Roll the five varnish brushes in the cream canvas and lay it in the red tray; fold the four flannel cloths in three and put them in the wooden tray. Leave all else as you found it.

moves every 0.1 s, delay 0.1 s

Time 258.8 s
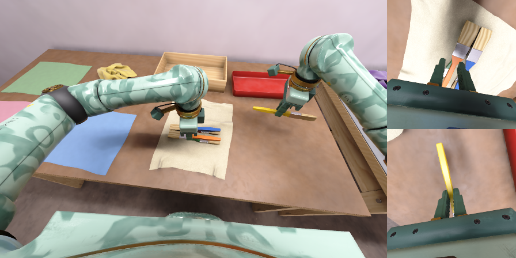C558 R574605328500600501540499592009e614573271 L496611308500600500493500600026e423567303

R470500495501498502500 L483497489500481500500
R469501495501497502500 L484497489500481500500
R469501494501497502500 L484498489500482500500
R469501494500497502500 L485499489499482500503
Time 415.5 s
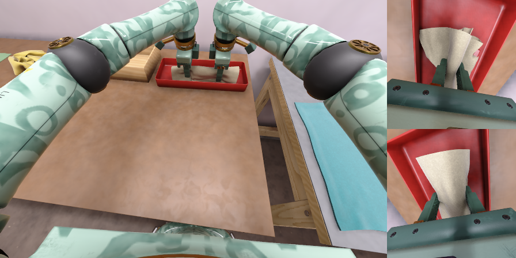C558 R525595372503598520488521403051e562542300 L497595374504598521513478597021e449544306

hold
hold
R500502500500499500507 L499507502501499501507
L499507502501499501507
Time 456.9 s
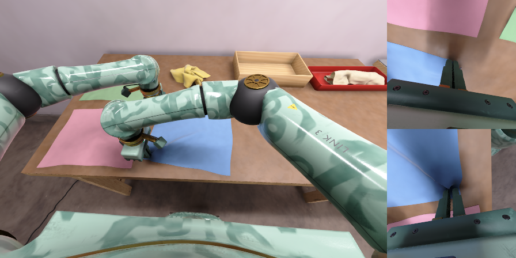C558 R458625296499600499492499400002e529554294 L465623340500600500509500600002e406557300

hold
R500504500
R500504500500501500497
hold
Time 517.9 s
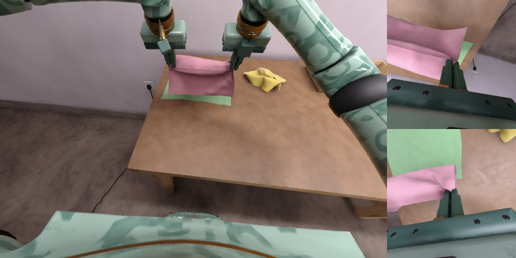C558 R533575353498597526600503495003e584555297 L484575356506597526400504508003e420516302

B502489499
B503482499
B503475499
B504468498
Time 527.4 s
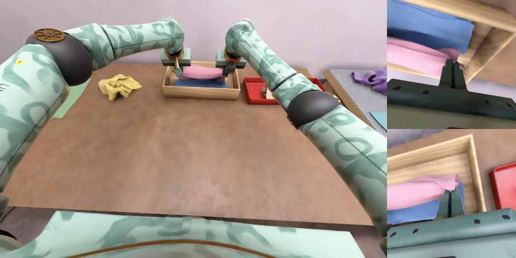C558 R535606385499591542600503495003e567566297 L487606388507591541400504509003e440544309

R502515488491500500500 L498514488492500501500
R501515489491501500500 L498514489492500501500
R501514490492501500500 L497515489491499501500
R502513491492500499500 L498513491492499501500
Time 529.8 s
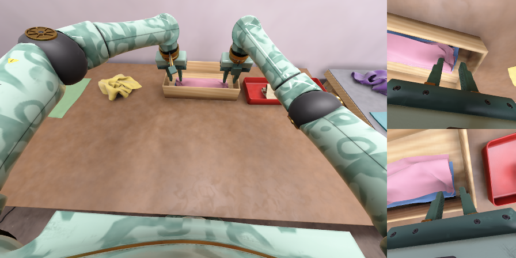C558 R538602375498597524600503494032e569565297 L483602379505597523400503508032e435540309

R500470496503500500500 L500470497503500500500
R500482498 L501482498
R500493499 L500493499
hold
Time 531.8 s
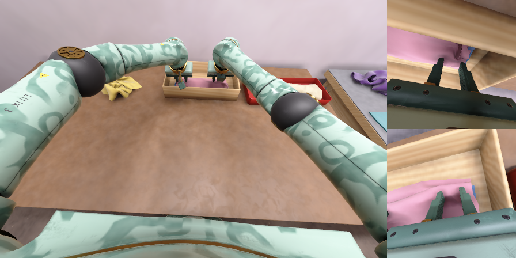C558 R529616391504587549600500493032e558567297 L488616391503587550400500507032e443550309

R500503505502500500500 L501503507501500500500
R500500505 L501500508
R500500505501500500500 L500501509502500500500
R500500505501500500500 L500501509
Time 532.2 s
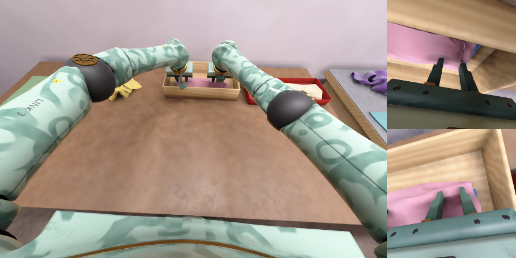C558 R529618393504586551600500493032e554565298 L489618395503586551400500507032e448553308

R500500505502500500500 L500500509
R500499506 L501500509501500500500
R500500505 L501501507
R500500503 L500501504501500500500
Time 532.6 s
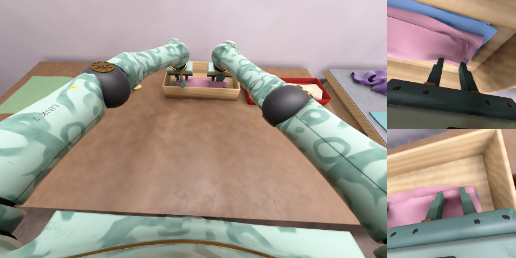C558 R529618396504585552600500493032e549561298 L489618399503585552400500507032e457556306

R500499501501500500500
L500499500
hold
hold
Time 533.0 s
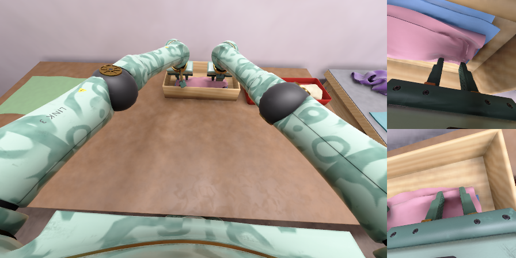C558 R529618396504585553600500493032e548561298 L489618399503585553400500507032e458557305

hold
R501491499 L500491499
R502483497 L499482498
R503475493498500500500 L497475495498500500500
R504473488495500501500 L495472490495500500500e476476506
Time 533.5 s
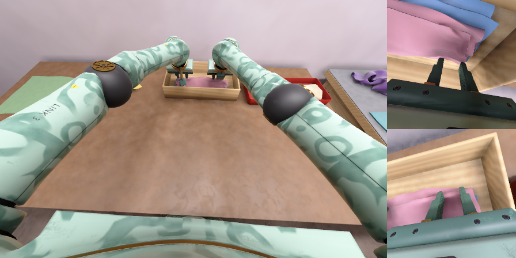C558 R530614395504585553600500493032e554563298 L488614399503585553400500507032e452552307

R507470482491500501500 L493469482492500499500e471472506
R511470475489500502500 L490468475489501499500
R512470468487499502500 L488469469487501499500
R514475463485499502500e522500499 L487473464486501500500
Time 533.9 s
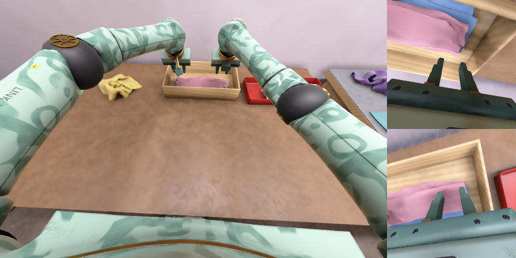C558 R533602387502591542600501493032e564564298 L485602391504591542400501507032e439541309

R513479461485500502500e521501498 L488478461485500500500
R512482460486500502500e519503497 L488482460486500500500
R510487462488500501500 L490486462488501499500
R507491466491500501500 L493490466490501499500
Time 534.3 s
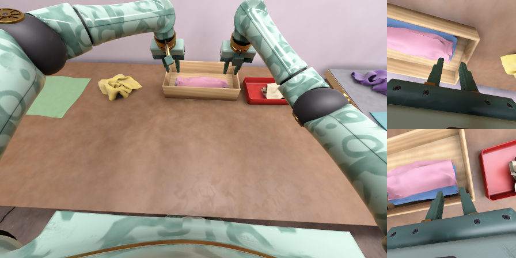C558 R538593371499597525600503494032e572565297 L480594375504597525400502507032e427534308

R504496471494500500500 L496494472
R503498478 L498496479
R501499487 L499499487
hold
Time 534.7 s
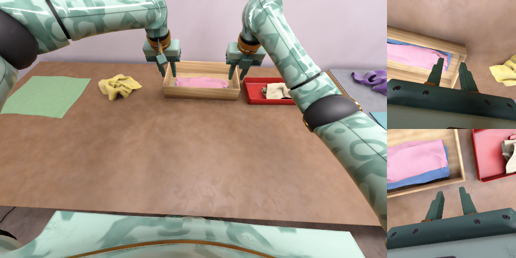C558 R540592361499598519600502494032e578568295 L478592365505598518400503508032e421531306

R500500499 L500500499
hold
hold
B500502500
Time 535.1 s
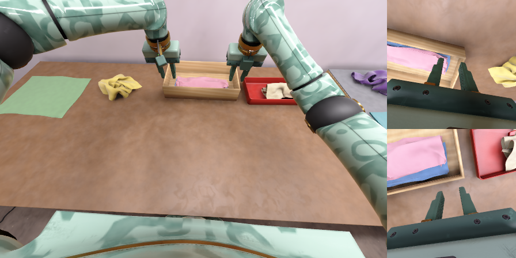C558 R540592360499598518600502494032e578568295 L478592364505598517400504508032e421531306

B499507501
B498512501
B498517501
B497522501
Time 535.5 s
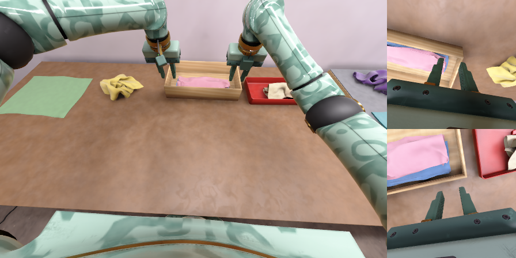C558 R540592360499598518600502494032e577567295 L478592364505598517400503508032e420531306

B496527502
B496532503
B495537503
B494541503
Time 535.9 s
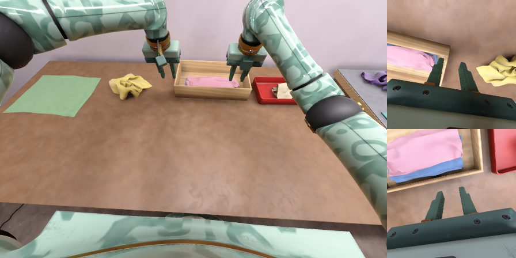C558 R540592360499598518600502494032e578568295 L478592364505598517400503508032e421531306

R499499499 B494545503
B494549503
B493552503
B492555504
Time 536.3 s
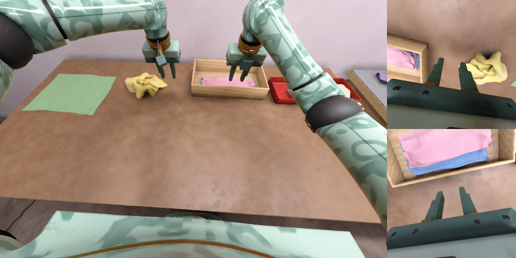C558 R540592360499598518600502494032e578567295 L478592364505598517400503508032e421531306

B492558504
B492561504
B491562505
B491564505
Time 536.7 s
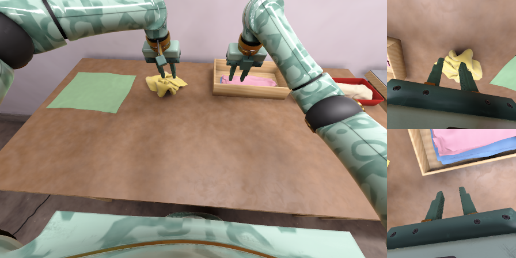C558 R540592360499598518600502494032e575567295 L478592364505598517400503508032e418531306

B491565505
B491567504
B491567505
B491567505
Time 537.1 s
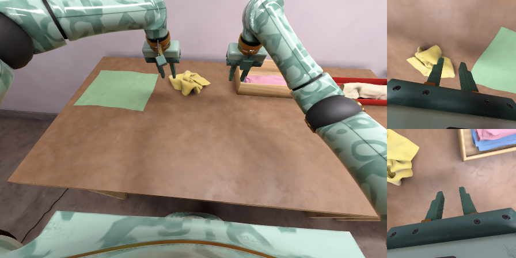C558 R540592360499598518600502494032e574567295 L478592364505598517400503508032e417531306

B490566505
B491566504
B491565504
B491563505
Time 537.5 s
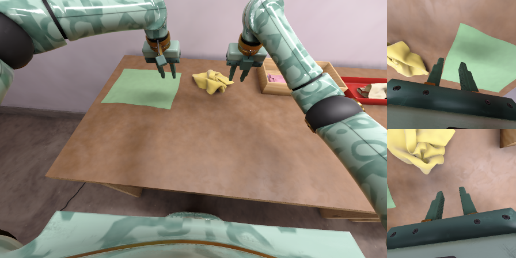C558 R540592360499598518600502494032e578567295 L478592364505598517400504508032e421531306

B491560505
B492558504
B493555504
B493552504
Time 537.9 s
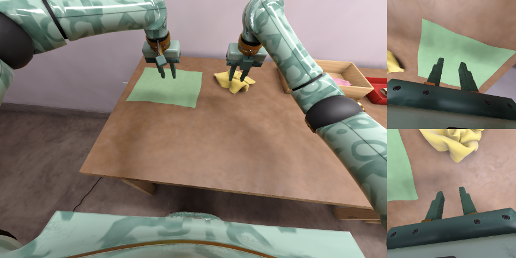C558 R540592360499598518600502494032e575567295 L478592364505598517400504508032e418531306

B493549503
B494546503
B495541503
B495537503
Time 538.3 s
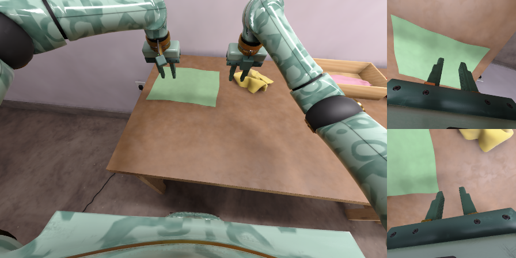C558 R540592360499598518600502494032e576567295 L478592364505598517400504508032e419531306

B495532502
B496527502
B497522502
B498518501
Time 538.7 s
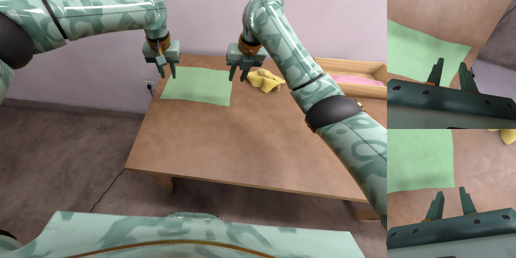C558 R540592360499598518600502494032e579567295 L478592364505598517400504508032e422531306

B498513501
B499507501
hold
hold
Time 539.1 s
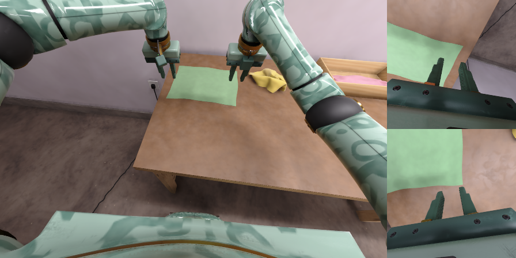C558 R540592360499598518600502494032e579567295 L478592364505598517400504508032e422531306

hold
hold
R499506499 L500506500
R500513499499501500500 L501513501499501500500
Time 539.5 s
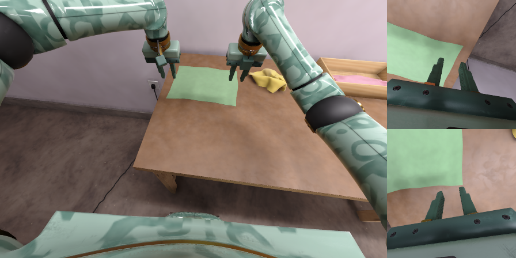C558 R540592360499598518600502494032e578567295 L478592364505598517400504508032e421531306

R500520499497502500500 L501520502497501501500
R499523499496502500500 L501524503496502501500
R498528499494503500500 L502528505495503502500
R498531499493504500500 L502531506494504502500
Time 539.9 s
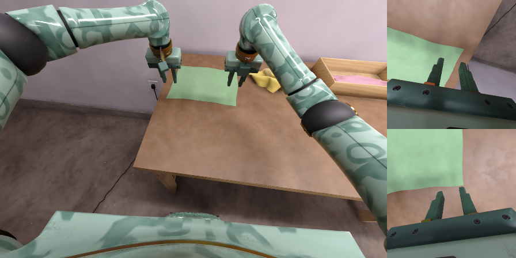C558 R540601360499599513600502491032e576571294 L478601366504599513401503510032e426538308

R499533499493504500500 L502533507493504502500
R498532499494504500500 L502533506493504502500
R499528499495503499500 L502529505495503502500
R499525499496502499500 L502526503496502502500
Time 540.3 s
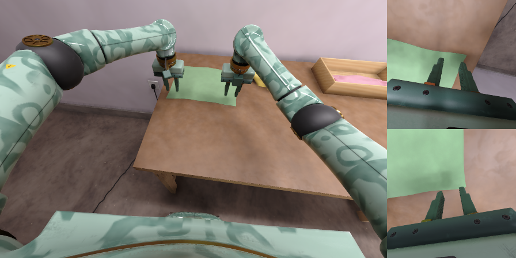C558 R539615360500600503599501485032e570573294 L480614369502600503401501515032e438548309

R499520499498502500500 L501521502
R499517499 L501517500
R500512499 L500512500
R500508499 L500508500
